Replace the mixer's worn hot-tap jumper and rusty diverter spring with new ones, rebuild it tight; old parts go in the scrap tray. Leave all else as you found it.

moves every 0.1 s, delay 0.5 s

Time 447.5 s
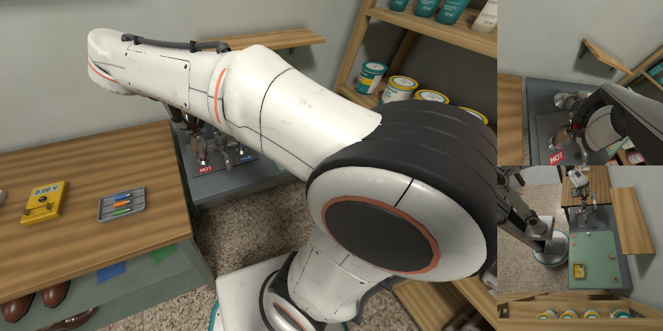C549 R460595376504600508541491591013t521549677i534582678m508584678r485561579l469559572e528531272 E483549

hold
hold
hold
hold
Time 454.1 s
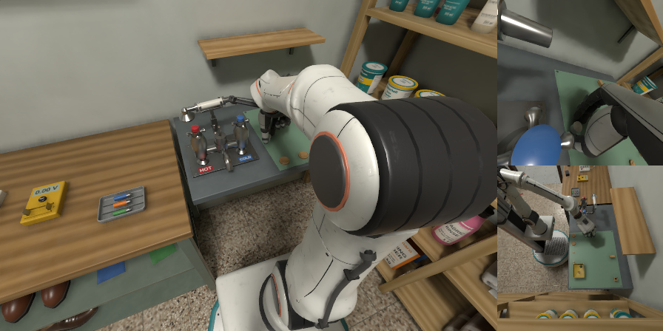C549 R521630407500600500533500594034t521539677i533594678m509594678r486557594l470555585e528531278 E483549

Rt500505500i500496500m500495500
Rt500500499i500495500m500500499
Rt500504499i500499500m500497499
Rt501513496i499496498m500494497r500500497l500500497
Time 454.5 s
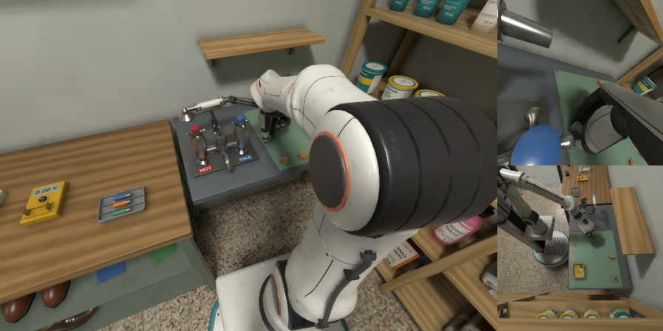C549 R521630407500600500533500594022t522545677i533589678m509588678r486557594l470555585e528531278 E483549

Rt501518495i499495498m499492497r500500496l501501496
Ri499494498r500500496
Rt501515496r500500496l501501496
Rt501514496i499493498m500492497r500500496
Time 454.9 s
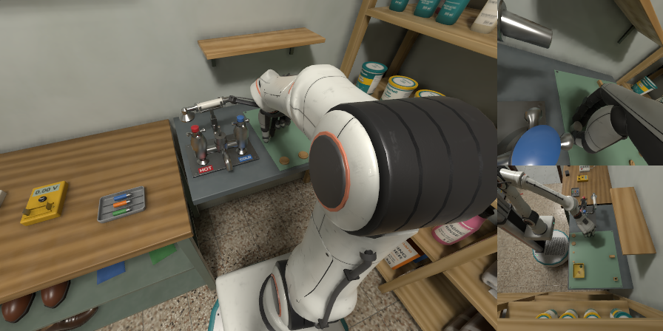C549 R521630407500600500533500594019t521545677i534586678m509586678r486557594l470555585e528531278 E483549

Rr500501496l501501497
Rr500501496l500501497
hold
R500498500r499501496l500501497
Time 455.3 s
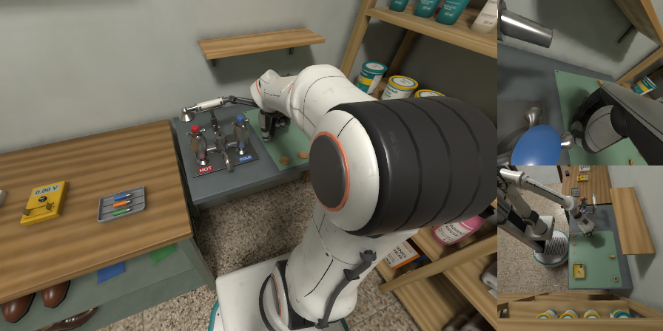C549 R521630407500600500533500594017t522548676i534586678m508585678r486557589l470557580e528531278 E483549

R500492500
R500482499r499501497l500501497
R499467499
R497455498r500502498
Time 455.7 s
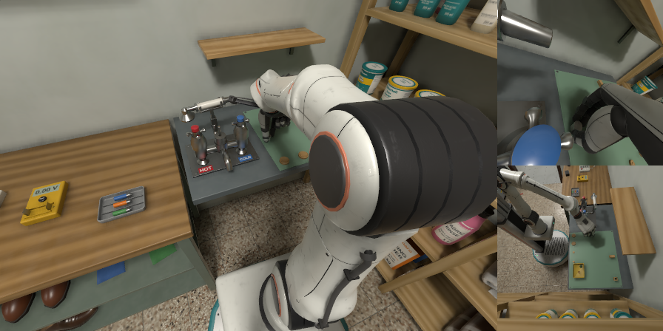C549 R521630407500600500533500594016t522548676i534586678m509585678r486558584l470558576e528531278 E483549

R493449495t501516495i498492497m500491496
R488448493t501518494i498491497m500490496r500502499
R481450490500500499500t501520494i498490497m499489496
R475455486
